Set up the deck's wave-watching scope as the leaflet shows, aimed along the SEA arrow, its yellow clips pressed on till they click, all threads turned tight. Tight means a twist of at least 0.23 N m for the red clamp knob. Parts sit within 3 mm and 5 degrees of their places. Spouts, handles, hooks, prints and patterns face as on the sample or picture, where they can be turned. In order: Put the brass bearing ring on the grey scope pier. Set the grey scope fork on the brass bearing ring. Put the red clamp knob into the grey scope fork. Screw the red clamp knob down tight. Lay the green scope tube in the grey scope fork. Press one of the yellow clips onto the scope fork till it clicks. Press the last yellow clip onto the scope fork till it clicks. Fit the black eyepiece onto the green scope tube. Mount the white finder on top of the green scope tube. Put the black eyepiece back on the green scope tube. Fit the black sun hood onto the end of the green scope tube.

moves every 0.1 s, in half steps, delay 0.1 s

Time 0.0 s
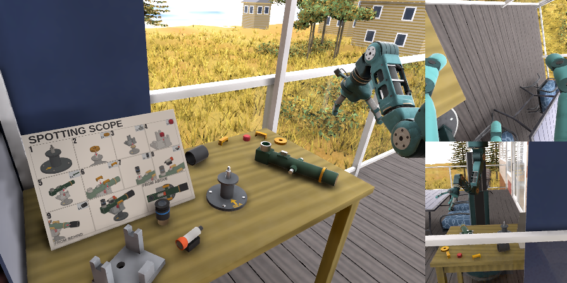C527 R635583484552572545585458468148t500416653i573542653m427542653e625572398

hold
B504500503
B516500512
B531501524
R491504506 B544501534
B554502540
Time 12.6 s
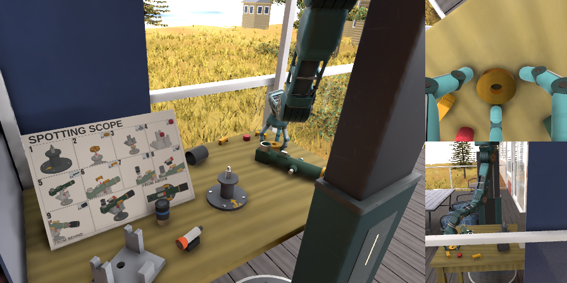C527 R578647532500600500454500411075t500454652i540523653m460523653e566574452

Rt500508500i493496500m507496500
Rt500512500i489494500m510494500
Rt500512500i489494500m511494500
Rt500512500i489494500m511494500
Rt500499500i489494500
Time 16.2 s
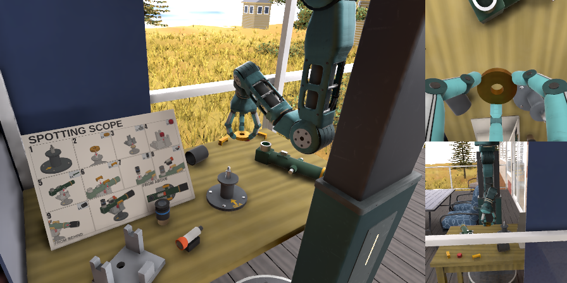C527 R532611478504600501495501400049t500468652i529517652m471517652e569579416

R469494396498478502500
R471492395498478502500
R471490395496474503500
R470494400496472503500
R470514412498472502500
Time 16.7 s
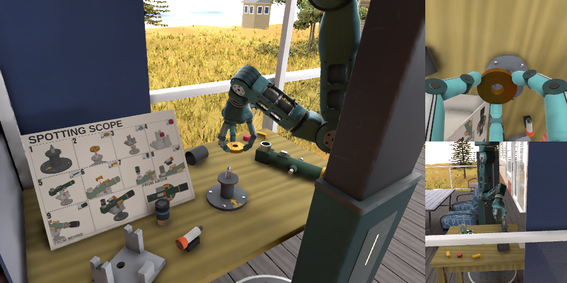C527 R522608448501600501519501402049t500468652i529517652m471517652e584577417

R473532431498478502500
R483528460496486503500
R494512485
R500502498498500500500
hold
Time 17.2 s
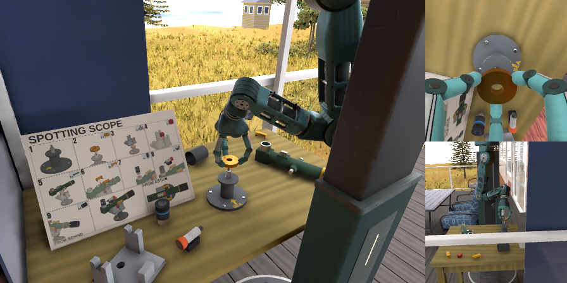C527 R519613439500600500530500405049t500468652i529517652m471517652e586577422

R500500500
R500508498
R500516498
R500518498
R500518500
R500524500
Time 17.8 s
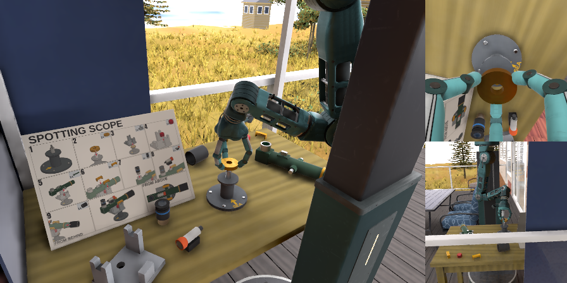C527 R518616439500600500529500404049t500468652i529517652m471517652e587577422

R500532500
R500536500
R500536500
R500528500
R500518500
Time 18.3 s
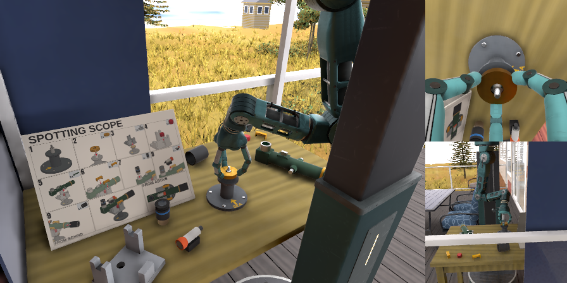C527 R518625439500600500529500404049t500468652i529517652m471517652e589576422

R500508500
R500502500
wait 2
Rt500489501i507504501m493504501
hold
Rt500488501i508504501m492504501
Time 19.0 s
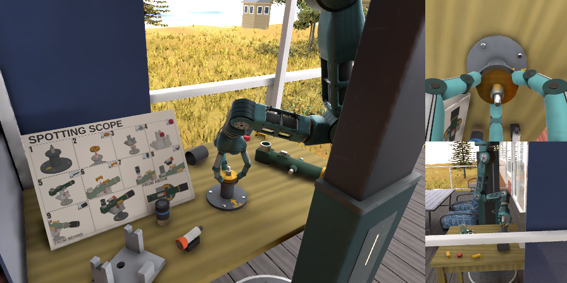C527 R518627439500600500530500404054t500464652i530518652m470518652e589576422

R500502500t500489500i508504500m493504500
Rt500494500i507504500m493504500
Ri506503500m494504500
hold
hold
